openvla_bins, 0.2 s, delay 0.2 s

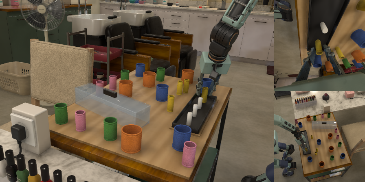R 278 -2 1054, -3 66 75, -100 -3 -2, 35. Base. Camera 443, 4 -93 -37

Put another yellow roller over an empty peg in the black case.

128 109 122 128 128 128 65 128 128 128
